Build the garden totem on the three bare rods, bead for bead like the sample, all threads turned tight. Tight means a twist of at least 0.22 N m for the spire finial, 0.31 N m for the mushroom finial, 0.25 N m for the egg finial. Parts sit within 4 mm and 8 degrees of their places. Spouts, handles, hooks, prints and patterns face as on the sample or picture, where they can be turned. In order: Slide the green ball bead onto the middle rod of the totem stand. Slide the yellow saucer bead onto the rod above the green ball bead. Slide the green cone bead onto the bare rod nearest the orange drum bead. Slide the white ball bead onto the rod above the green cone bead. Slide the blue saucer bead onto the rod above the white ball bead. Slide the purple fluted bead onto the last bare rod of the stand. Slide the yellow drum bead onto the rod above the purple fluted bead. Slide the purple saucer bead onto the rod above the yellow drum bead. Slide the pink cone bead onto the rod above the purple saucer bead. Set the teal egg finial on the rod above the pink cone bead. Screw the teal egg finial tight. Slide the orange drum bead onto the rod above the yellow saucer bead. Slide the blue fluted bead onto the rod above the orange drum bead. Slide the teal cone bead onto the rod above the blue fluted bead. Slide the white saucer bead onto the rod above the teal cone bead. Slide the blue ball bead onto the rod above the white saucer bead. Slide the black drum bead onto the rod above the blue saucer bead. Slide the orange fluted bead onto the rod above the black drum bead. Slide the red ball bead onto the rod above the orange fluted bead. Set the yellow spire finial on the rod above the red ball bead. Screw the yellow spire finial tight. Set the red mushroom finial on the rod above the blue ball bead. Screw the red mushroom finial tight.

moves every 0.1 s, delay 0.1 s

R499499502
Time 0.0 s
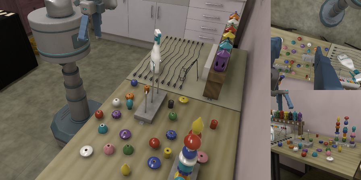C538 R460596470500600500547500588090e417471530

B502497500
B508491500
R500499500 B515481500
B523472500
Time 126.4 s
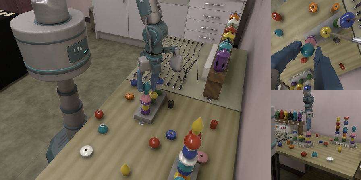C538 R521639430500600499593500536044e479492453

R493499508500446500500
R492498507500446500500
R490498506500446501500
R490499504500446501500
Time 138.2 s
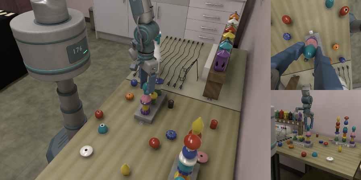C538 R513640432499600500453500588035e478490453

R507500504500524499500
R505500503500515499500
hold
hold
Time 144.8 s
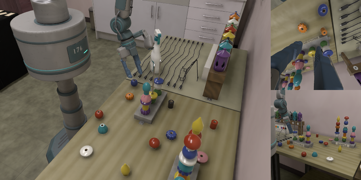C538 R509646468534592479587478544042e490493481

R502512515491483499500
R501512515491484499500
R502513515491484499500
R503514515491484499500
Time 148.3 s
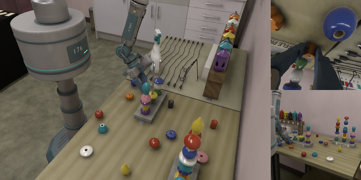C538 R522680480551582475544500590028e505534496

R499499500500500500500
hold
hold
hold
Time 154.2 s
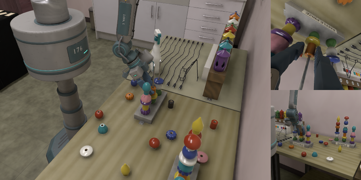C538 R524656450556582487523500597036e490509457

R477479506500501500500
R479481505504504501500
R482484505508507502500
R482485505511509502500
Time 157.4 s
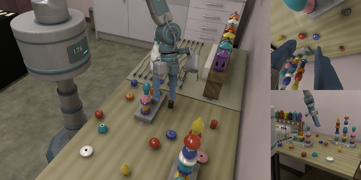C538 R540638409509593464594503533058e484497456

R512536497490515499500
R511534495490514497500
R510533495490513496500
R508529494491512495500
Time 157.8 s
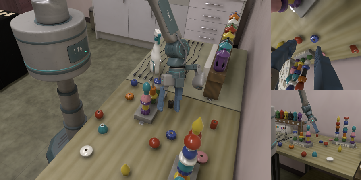C538 R546654407500587451599506511058e494517459

R507525493492510495500
R504519493494506496500
R501514494
R499506496
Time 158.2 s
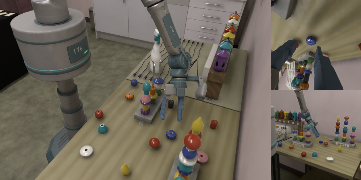C538 R549665404498582443600501498058e498533461

R498501499500500499500
hold
hold
R499505496
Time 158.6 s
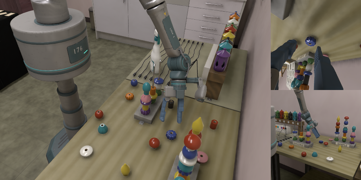C538 R549666404499582443600500498058e498535461

R499513490
R498522484
R498525482
R497521485
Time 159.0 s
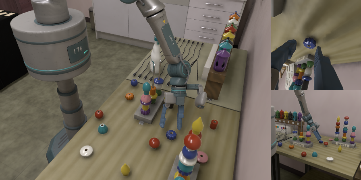C538 R549673399499582443600500498058e497542458

R496514489
R497506495
R498501499
hold
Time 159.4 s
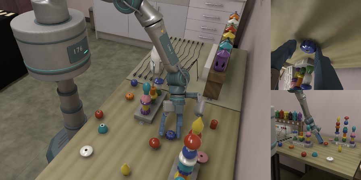C538 R548679394499582443600500498058e496550455

R499498501500500500460
R499498500500500500460
R499499500500500500460
R498499501500500500460
R498499501500500500490
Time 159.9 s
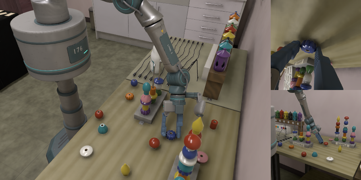C538 R548679394499582443600500498047e496550455

R499499500500500500490
R499499500500500500490
hold
hold
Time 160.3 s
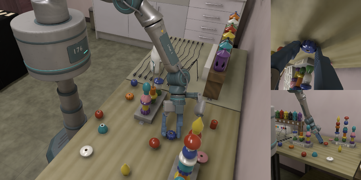C538 R548679394499582443600501498047e496550455

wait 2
R498491501
R498480501
R500466501503498500500
R500456502507494500500
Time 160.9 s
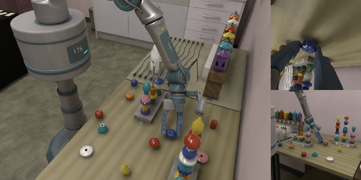C538 R548675395499582443600500498047e496546455

R500449502510491499500
R499448503512488499500
R498449507512486498500
R496452512510485496500
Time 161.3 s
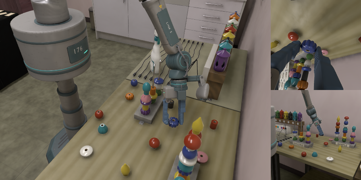C538 R548656396507589454599499511047e492523452

R495456517508484495500
R493460522507483495500
R491464527505483495500
R489468528503484495500
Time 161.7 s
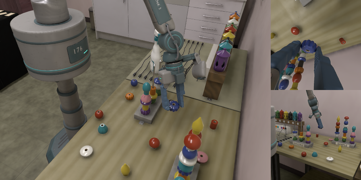C538 R546637402522593469593489534047e483501451

R491479522501488496500
R494489514500493498500
R496496511500495499500
R496495511500496499500
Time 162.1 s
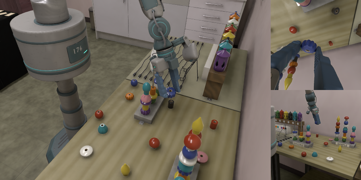C538 R543628411532592476585483550047e477490453

R495494510499496499500
R495493510499496499500
R495495510500496499500
R496494510500496499500
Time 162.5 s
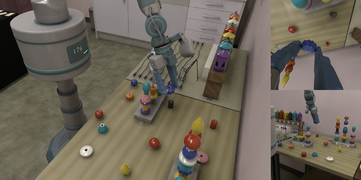C538 R542626415534591478582483555047e476487455

R496494510499496499500
R493491515498494498500
R490488522496491497500
R489484526494489497500
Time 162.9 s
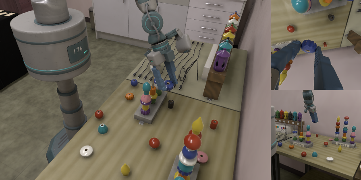C538 R541624419538590480577482561047e474483456

R487482531492487497500
R487479535491486497500
R485479536490485498500
R485480536489485499500
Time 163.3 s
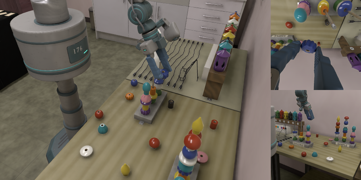C538 R536616432547586478563485576047e470474464

R486484534490486500500
R487489532492488501500
R490498523495492501500
R493505514497496501500
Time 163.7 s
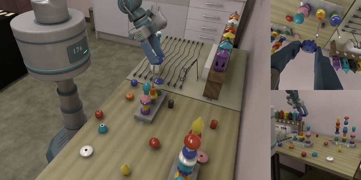C538 R530610447552582475546498589047e467467474

R497505506
hold
hold
hold
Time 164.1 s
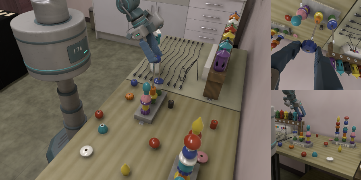C538 R529612450552582475543500590047e468468476

R498499500
hold
R498503501
R498508502
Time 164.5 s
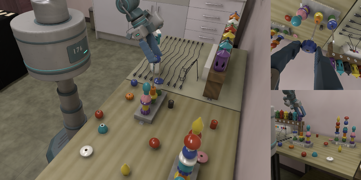C538 R529612450552582475543500590047e468468476

R498512502
R499514501
R499521501
R498529500
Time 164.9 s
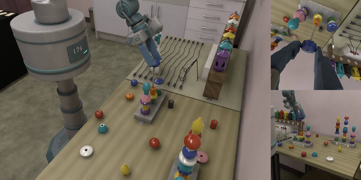C538 R529618451552582475543500590047e472472474

R498538500
R499544500
R499543501
R498538501
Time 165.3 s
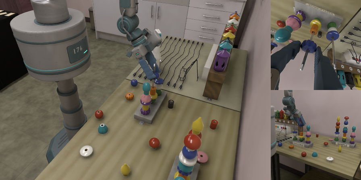C538 R529636451552582475543500590047e483486471

R498528501
R498518500500500500510
R498508500500500500508
hold
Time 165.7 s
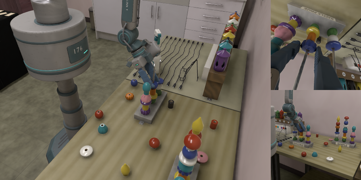C538 R529647451552582475543500590054e490499468

hold
hold
hold
R494494504
R487488507
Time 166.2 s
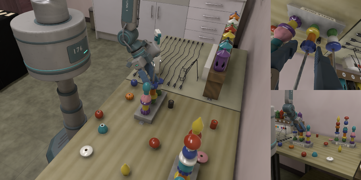C538 R529648451552582475543500590055e491500468

R475483506
R464483502500499501500
R457493491501498503500
R454505480501498504500
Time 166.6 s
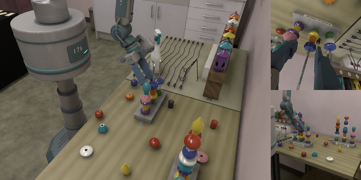C538 R519642453551582475542501591055e487494468

R454514473501498504500
R455516472502497504500
R455516472
R455516472502498501504
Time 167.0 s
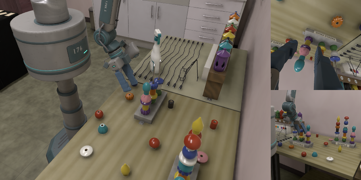C538 R500647443547586479539501592055e480498449

R456516472502499499500
R456516472502500498500
R457516472501502497500
R459517471500503496500
